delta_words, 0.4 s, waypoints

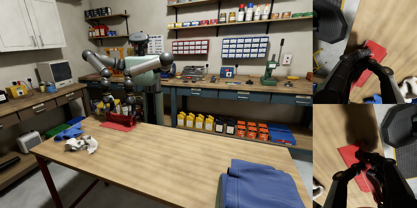R -413 537 1216, -1 100 -4, 64 4 77, 5, tips 0 -8 143, 23 6 145, 0 15 147, -23 8 145. L -219 523 1127, -2 100 -4, -8 -4 -100, 0, tips 0 6 146, 23 5 144, 0 -11 149, -23 0 145. Base. Camera 1463, -2 37 93, 100 5 0

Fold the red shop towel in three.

R left 13 down 9 near 29 tipaway 7 cw 2 tipright 3 close 5t500505498i500499500m500492497r500498499 L left 15 down 12 near 31 tipaway 7 ccw 1 tipright 3t500489495i500499501m500513495r500500500 B500500500
